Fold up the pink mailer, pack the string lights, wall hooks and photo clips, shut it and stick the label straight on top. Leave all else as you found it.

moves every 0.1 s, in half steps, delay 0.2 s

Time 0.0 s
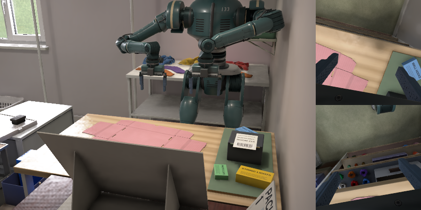C520 R494624644500600499596500472110e454575707 L553612585500600500596500473110e624535597

hold
B500499500
B501495500
B503490500
B505486499
B506481499
B507477499
B508473500
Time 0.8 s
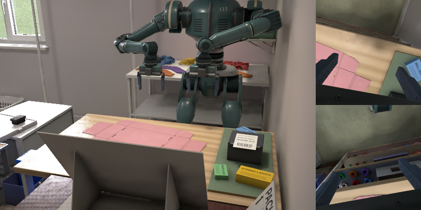C520 R491624644500600499596500472110e450575708 L549612585500600500596500472110e620535597

B509470499
B511467499
B511464499
B511463499
B512462499
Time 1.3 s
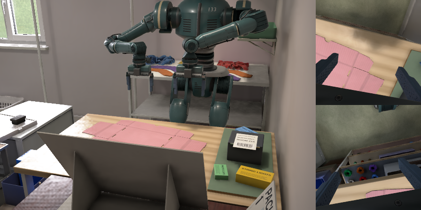C520 R475624644500600499596500472110e435575708 L533612585500600500596500472110e604535597

B512461499
B512461499
B512462498
B511464498
B510466499
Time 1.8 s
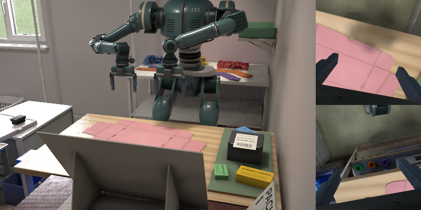C520 R454624644500600499596500471110e414575708 L512612585500600500596500472110e583535596

B510468499
B509471499
B508475499
B507478500
B506482500
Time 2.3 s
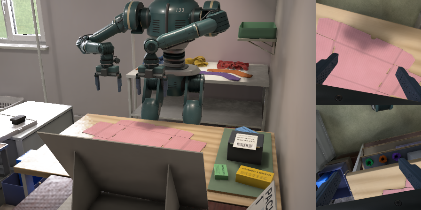C520 R434625644500600499596500471110e393575709 L491612585500600500596500471110e561535596

B504487500
B502493499
hold
hold
hold
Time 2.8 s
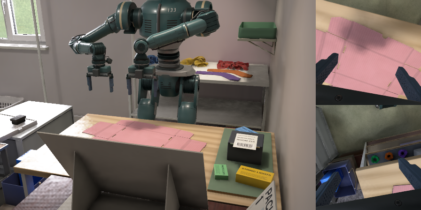C520 R426624644500600499596500471110e387575709 L483612585500600500596500471110e555535596

hold
hold
hold
L498502508503500501500
L496506519508500504500
L491508534513500506500e507502500
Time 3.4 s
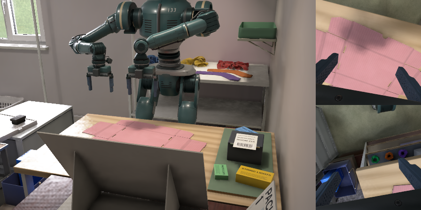C520 R426624644500600499596500471110e387575709 L484612586500600500596500471110e555536596

L490510547518498510500e504500499
Re500502500 L486512562524498511500e504502499
L485512575529496512500e507508500
L482508589535494513500e508510497
L481502599539490515500e511510498
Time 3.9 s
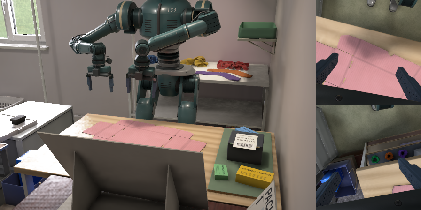C520 R426625644500600499596500471110e387574709 L481615597492598516596512473110e556536596

L479496607544486516500e511508498
L480488609547482517500e513512498
L479480610550480515500e516516499
L479470610554474513500e512516500
L476462602556466509500e519514500
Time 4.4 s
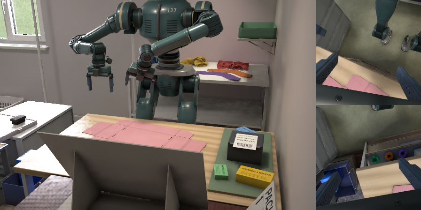C520 R426624644500600499596500471110e387575709 L475613627473581552594533497110e559540595

L469450592559456507500e519514500
L458438568563444502500e522516500
L446426538569428493500e527522501
L434416498576416484500e537526502
L434418462581408478500e541530504
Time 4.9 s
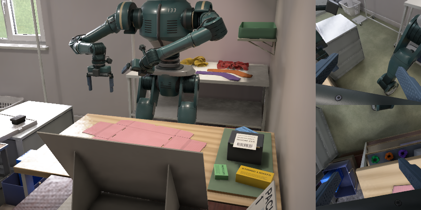C520 R426624644500600499596500471110e387575709 L466599647442545567581522555110e564543595

L446428433586406475500e542528506
L464446416588406471500
L486468409591410467500
L507486412591414467500
L528506419590418465500
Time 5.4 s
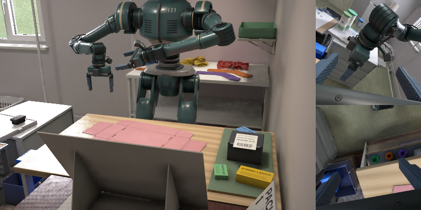C520 R426624644500600499596500471110e387575709 L454584633409526532518455588110e572548596

L544524433587424465500
L558536445585426466500
L568542462578430466500e536522515
L580546476572432464500e536520515
L583546491567438463500e528514513
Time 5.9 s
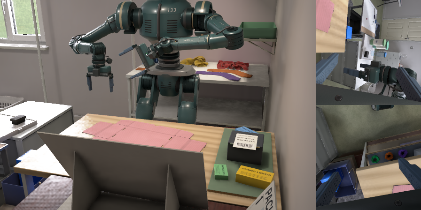C520 R426624644500600499596500471110e387575709 L464588615412548493452414517110e583553599

L586544503561442465500e528512513
L587538512552448466500e528510513
L586532518545452466500e524506511
L579526522539458468500e523506509
L573520524533464471500e517506511
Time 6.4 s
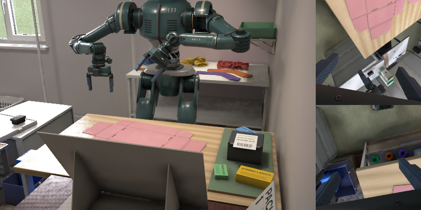C520 R426624644500600499596500471110e387575709 L487599615439578487439444444110e592557602

L565516522526468474500e517508508
L558512519521474477500e513506508
L548508519516480480500
L536504515512484485500
L524502511508490490500
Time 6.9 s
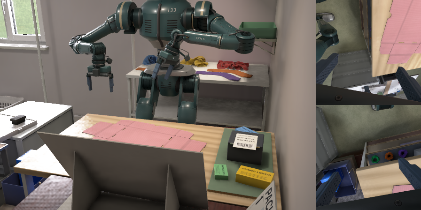C520 R426624644500600499596500471110e387575709 L505603621463593495451475417110e597559605

L512502504504496495500
hold
L500500500
hold
L500500500500500500500
hold
R502500499500502500500
R502500496500506500500
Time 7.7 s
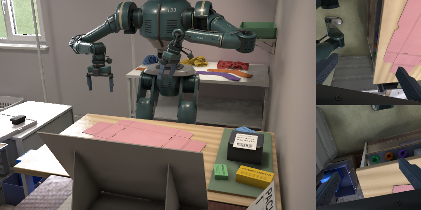C520 R426624644500600499596500471110e387575709 L509604623469595497455482413110e599558605

R503502491499512498500
R506502487501518497500e502504489
R508504483499524496500e502504484
R512504478499528496500e504508481
R514504474499532496500e506512477
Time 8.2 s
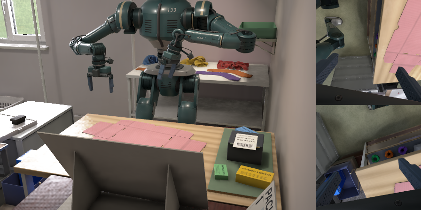C520 R427625642502600499591498459110e388576706 L509604623469595497455482413110e599558606

R516502470501538494500e509512473
R517502467501544494500e509512470
R519502464501548494500e511512466
R523502459503550493500e512510461
R526500456504554492500e514510455
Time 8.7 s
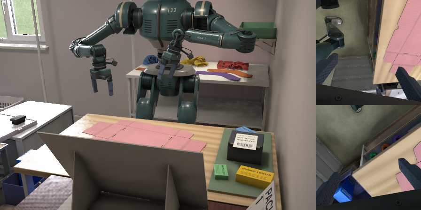C520 R432626634506600498570494429110e390579699 L509604623469595497455482413110e599558605

R530498454504558492500e514508452
R530496451504560495500e516506451
R533494448506562494500e520502446
R535492448507564496500e520500444
R539490446507566496500e522498442
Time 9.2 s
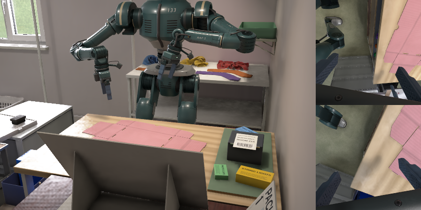C520 R438625623511599498530495405110e393581689 L509604623469595497455482413110e599558605

R539488446507568496500e523492440
R539486446508568497500e524488441
R539482446509568499500e527484439
R540480448507566500500e527480439
R540478448507568500500e528478441
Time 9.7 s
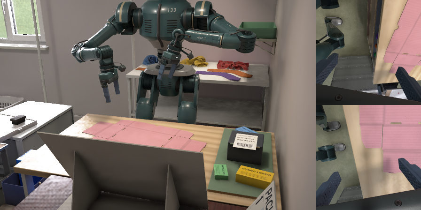C520 R448622608513599497470502405110e399580673 L509604623469595497455482413110e599558605

R538476449506568501500e529474443
R536474450506566501500e530470444
R536472453505564504500e531468449
R535472455503564505500e532466450
R533470459501562504500e531466456
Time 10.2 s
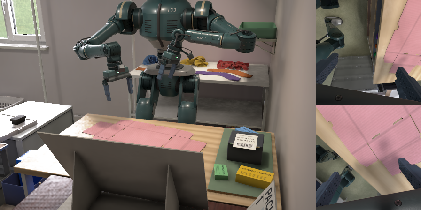C520 R458616595511599496421507439110e406573657 L509604623469595497455482413110e599558605

R530472461501560504500e530466461
R526470464501556504500e530460461
R525472465498554504500e530466466
R524472467496552505500e528464470
R520474472496548505500e527466472
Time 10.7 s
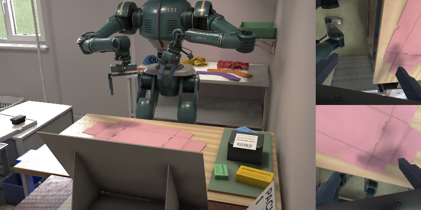C520 R467608583504600493400503493110e416562644 L509604623469595497455482413110e599558605

R517474475496542505500e527468475
R516476477495538503500e525472479
R514478481495534503500e521476484
R511482483497528502500e517480489
R510484486497524502500e515482490
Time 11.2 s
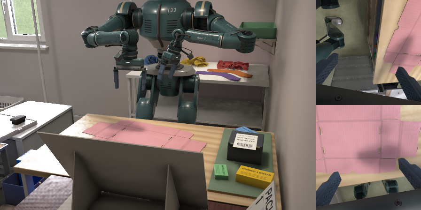C520 R471601577496599489405500531110e423554638 L509604623469595497455482413110e599558605

R507488488496518501500e508488495
R504490492496512501500e505492497
R502494496498508501500e505492497
hold
hold
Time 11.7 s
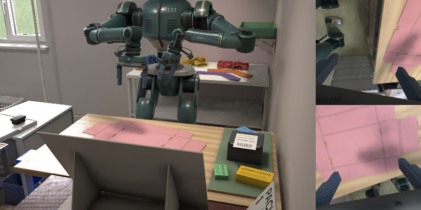C520 R473598574494599487411500545110e425551636 L509604623469595497455482413110e599558606

hold
R500502500 L500502500
R500512500e500512500 L500510500e498516501
R500526500e500526500 L500524500e497530499
R500540500e500540500 L500538500e497542499
R499548498e500546500 L500548500e498546501
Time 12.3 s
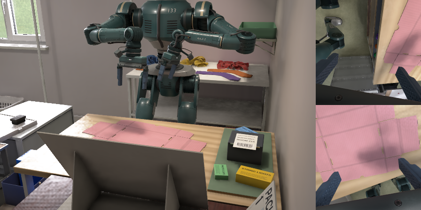C520 R473601574493599488411500546110e426553636 L509607623469595497455482413110e599561606

R500558500e499552503 L500558500e499552503
R500556500e498550501 L500556500e499552503
R500548500e500548500 L500548500e500548500
R500544500e500546500 L500544500e499546498
R500546500e500548500 L500546500e500546500
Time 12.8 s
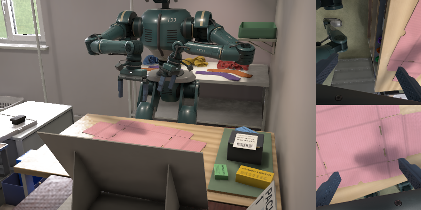C520 R473615574493599488411500546110e426566636 L509620623469595497455483413110e599574606

R500546500e500546500 L500546500e500546500
R500544500e500546500 L500546500e500546500
R500546500e500546500 L500546500e500546500
R500542500e500544500 L500542500e499544498
R500532500e499538498 L500530500e498538497
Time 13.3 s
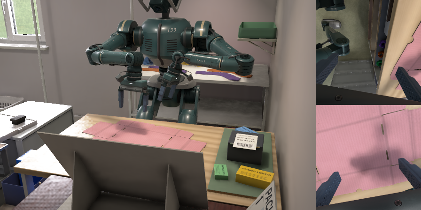C520 R473626574493599488411500546110e426576636 L509631623469595497455482413110e599584606

R500516500 L500516500
R500504500
hold
hold
hold
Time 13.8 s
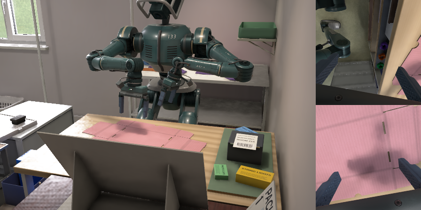C520 R473631574493599488411500546110e426583635 L509636623469595497455482413110e598591606

R501504497 L500506500498500501460
R504522481 L499528498487500506460
R507540464500502500500 L499554496476500511460
R511550455 L499568496469500515460
R511550455 L501564497472500516460
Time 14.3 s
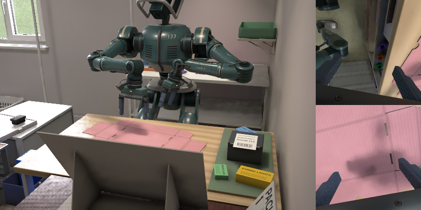C520 R474635570493599488411500546110e429585634 L509642622465593489456473415087e600595608

R510550453 L499538498482500509460
R509546456 L499512498492500503460
R506530472499500498500 L499500498498500501460
L500500500500500500460
L500500500500500500460
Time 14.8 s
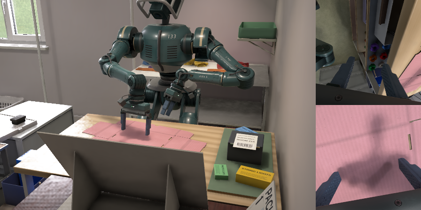C520 R476646560493599488411500546110e441587632 L509651622459588476458458419047e603601612

L500500500500500500466
hold
hold
hold
R500512500
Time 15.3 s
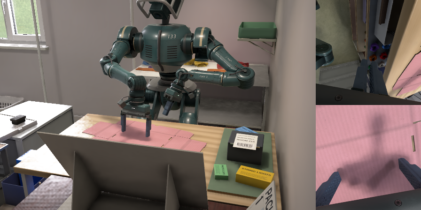C520 R476647559494599488411500546110e443588631 L509651622459588476458458419000e603601612

R500522500
R500524500
R500518500
R500516500
R501518502
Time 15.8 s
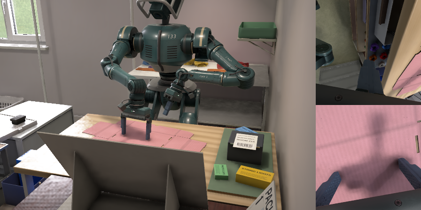C520 R476651559494599488411500546110e443589632 L509651622459588476458458419000e603601612

hold
hold
R499520517 L499508496497500502500
R500520536 L497512492492500505500
R499522553 L496514493489500505500
R499522556 L497512495491500504500
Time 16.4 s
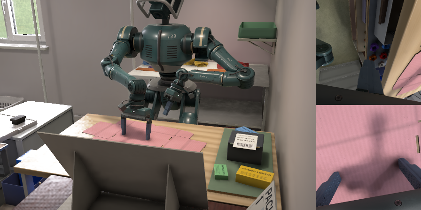C520 R476651559493599486411500546109e442590632 L509652622458587475458457420000e604602613

R498522559 L498508497495500503500
R498522559
R498522559
R498522559
R498522559
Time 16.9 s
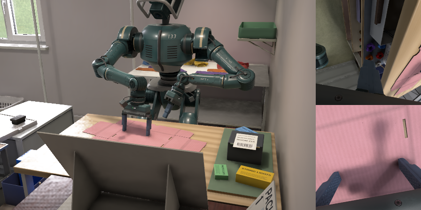C520 R476651570493599485411500546110e431592635 L509654620455584470460451423000e605604615

R499522560
R499522560
R498522559
R498522559
R497520557
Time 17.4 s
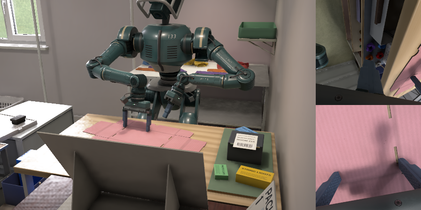C520 R475651582493599485411500546110e423594639 L508654620455584470460451423000e605604615

R501522545
hold
hold
hold
R499520532 L499502498
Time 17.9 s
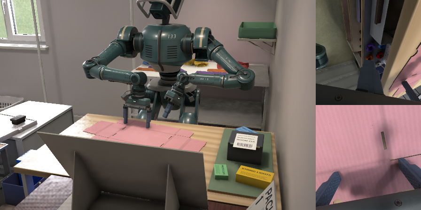C520 R475651590493599485411501546110e418595642 L508654621455584470460451423000e605604615

R498520552 L499504498
R497520562 L498504501
R497520562
R498520563
R498520563
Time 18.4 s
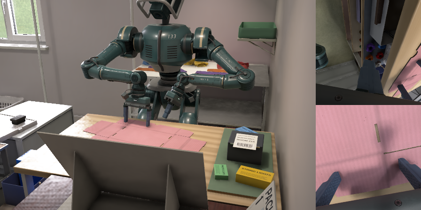C520 R475651596493599485411501546110e415595644 L508655620455584470460451423000e605604615

R497520562
R497520562
R497520562
R497516562
R497514562
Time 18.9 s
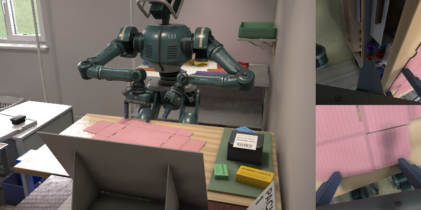C520 R475651608494599485411502546110e410597649 L508655620455584470460451423000e604604615

R498514559 L500500500
R499512542
hold
hold
hold
